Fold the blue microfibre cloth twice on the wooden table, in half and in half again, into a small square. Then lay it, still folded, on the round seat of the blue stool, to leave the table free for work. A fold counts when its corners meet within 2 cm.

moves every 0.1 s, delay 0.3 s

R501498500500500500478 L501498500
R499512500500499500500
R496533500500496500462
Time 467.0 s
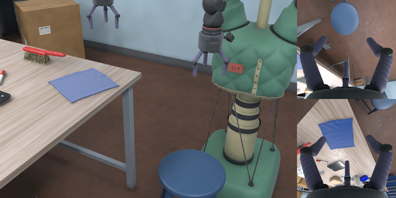C530 R454596566500600500588500452102e522504613 L551620509500600500588500452102e620508531

R493553500500494500500 L501499501
R491563500500494500460
R490565499500494501460
R490566499500495501500
R491563499500496501500
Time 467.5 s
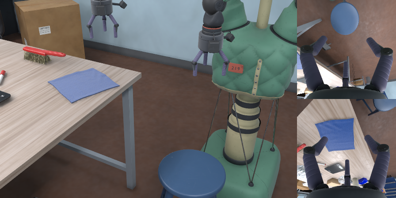C530 R451610566501600500590499456081e516510610 L551620509500600500588500452102e620509531

R491560500500497501500
R492557500499497501500
R492554499
R494541500
R497524500500499501500
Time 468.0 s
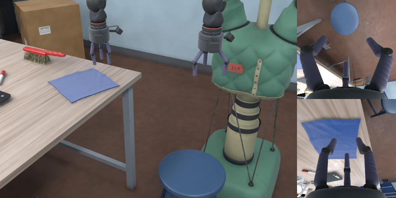C530 R447640566501600500593499462057e507525605 L551620509500600500588500452102e620508531

hold
hold
hold
hold
hold
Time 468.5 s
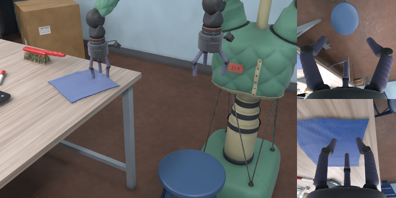C530 R445649566500600500593500463057e503533604 L551620509500600500588500452102e620508531

hold
R502497500
R502496500
R502496500
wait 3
R501512501 L497501508500498501494
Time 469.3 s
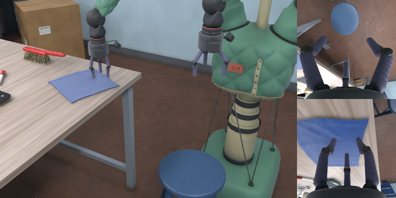C530 R445648565500600500593500463057e503532604 L551620509500600500588500452102e620509531

R501525500 L491503517501495501484
R501531500 L484507529501492501500
R501525501 L478509536501489502474
R505514504500498500500 L474511543502487502500
R510505508500495500500 L471512548502486503485
R518500514500491500500 L469513552502485503500
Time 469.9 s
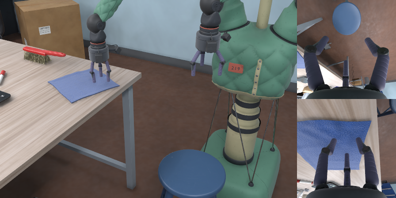C530 R445657565500600500593500463057e501538602 L546622516499600501591501459076e616510534

R524500521500488500500 L467513553502485503482
R528499527500485500500 L467514554503484503500
R529499531500483500500 L468513553503485503484
R529499533500482500500 L470513550503485503500
R526499532500483500500 L471512547502486503489
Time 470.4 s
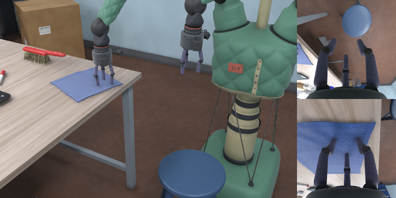C530 R451659570500600500596500473057e503534606 L534627535496600503597505477050e605514543

R522499529500485500500 L474511542502487502500
R517499524500488499500 L478509536502490502500
R512499516500492499500 L486505524501493502500
hold
R503499503
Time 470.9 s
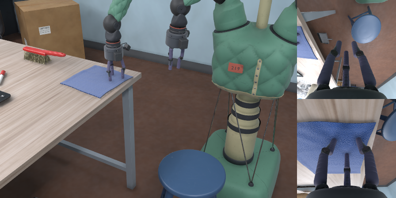C530 R461659583500600500600500497057e506528614 L521633555492600504600508498031e595519554

R502499501501500500500
hold
hold
hold
hold
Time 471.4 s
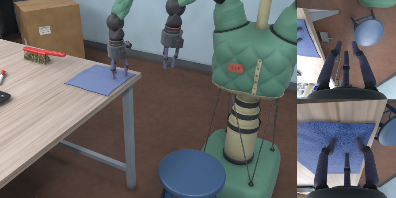C530 R463659586500600500600500502057e506527615 L518634559491599505600509503031e594520556

hold
L502497501
hold
hold
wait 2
R499488502500500500494 L491502508
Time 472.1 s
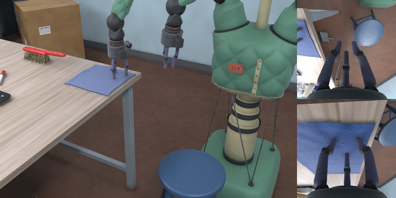C530 R463659586500600500600500502057e507527615 L518634560491599505600509502031e594520556

R497478505500500500490 L480506517501500501500
R490472512500500500490 L468509527
R485474519500500500481 L462510533
R478479527 L457510537501500502500
R472484533500501500495 L456510538
R471489536 L456511537501500502500
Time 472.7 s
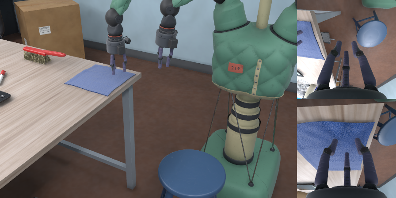C530 R459651590500600500600500502038e508523617 L507637568490599506600509503031e588526561

R471493537 L457512537501501502500
R472496536 L458514535501501502500
R472499534500500501497 L460515534501500503500
R475502531 L464516531
R477503529 L467516528501500502500
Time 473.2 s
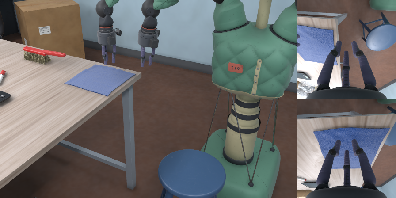C530 R448648603500600500600500501034e506524623 L490642582489599507599511502031e576543572

R482503524 L474514523
R488501515 L485508514
L495503506
hold
hold
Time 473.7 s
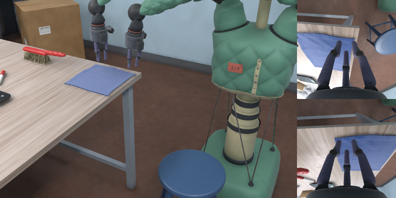C530 R438649615500600500600500501031e503529628 L477649593488599508599512502031e569565581

L502498500500500501500
hold
hold
R501511500 L501511500
R500523500500499500500 L501523500
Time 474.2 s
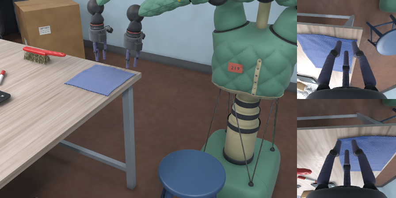C530 R438650615500600500600500501031e502529628 L476649593487599508599513502031e569566581

R500529501 L501528500
R500523501500500500489 L501523500500499501489
R502513501 L502512501
R503504500500500500478 L502505501500500501478
R503503500
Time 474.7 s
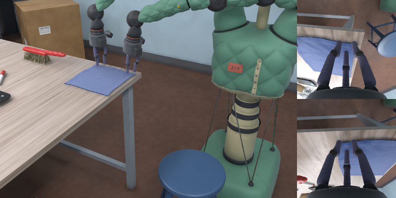C530 R437658615500600500600500502031e500535627 L476658593486599508599513503031e569574582

L501504501
R503503500
hold
hold
R503502501501500500495
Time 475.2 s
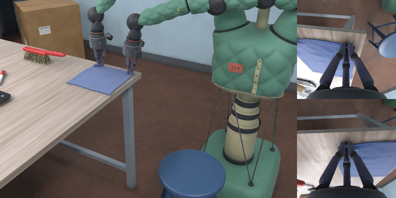C530 R437659615500600500600500502009e499536627 L475659593486599508599514502009e569577582

R503502501501500500495
R503502501500500500495
R503502501500500499500
hold
hold
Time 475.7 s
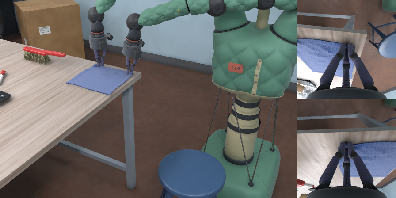C530 R438659614500600500600500502007e499536627 L475659593486599508599514502009e569577583

hold
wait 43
R504499502 L505499502
R507486509 L508486508
R511470516 L512471516
R513456523 L515457522499500499500
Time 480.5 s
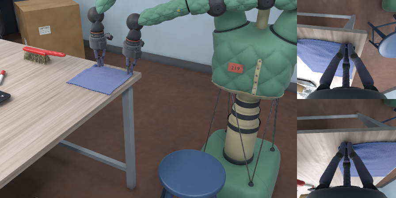C530 R438659615500600500600500502007e499536627 L475658594486599508599514502009e569577583

R516450525 L517450526499500498495
R517451527 L518451527497500495500
R515456526 L517455527496500493500
R511469520 L512468519497500494500
L508483510
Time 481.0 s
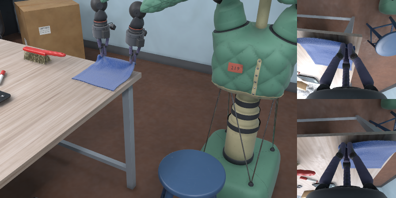C530 R443644623500600500600500502007e507523632 L480644602488599506599512502008e571558586

R503493503
L503498500500500499500
hold
hold
hold
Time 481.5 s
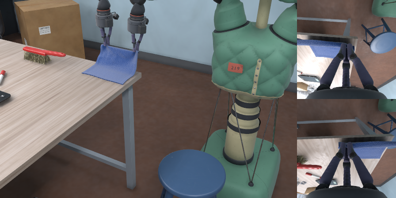C530 R445636628501600500600499502007e511517634 L482636607493600504600507502005e571556590

L502498500
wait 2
R498498486 L498498481501500503500
R494498471500501501500 L494498463503501506500
R489499458 L488499448505501509500
R484502454 L484502446506501510500
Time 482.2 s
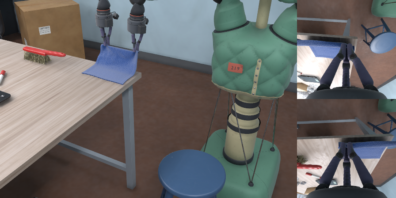C530 R445636627501600500600499502007e511517634 L482636606493600504600507502005e571556589

R481511457500501501500 L481511452505501510500
R479520461 L481520459505501509500
R481526466500502501500 L483527466504501508500
R483528471 L485529470504500507500
R487528476 L488529475503500507500
